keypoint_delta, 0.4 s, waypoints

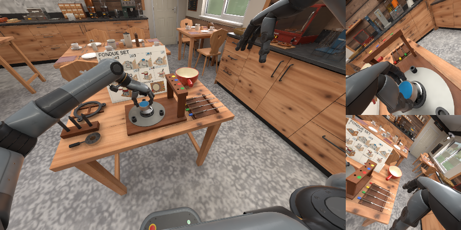R 260 126 420, 0 100 0, -13 0 99, 96, tips 17 -13 122, 29 106 123, 6 107 125, -18 107 121. L -152 392 474, 0 100 -1, -94 -1 -35, 49, tips 17 -12 124, 26 -77 125, 6 -77 125, -14 -43 56. Base. Camera 1286, 0 71 70, 100 0 0

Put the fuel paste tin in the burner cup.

R498500500 L505506501516501508489499495t501486499i499508499m500507499r500500500
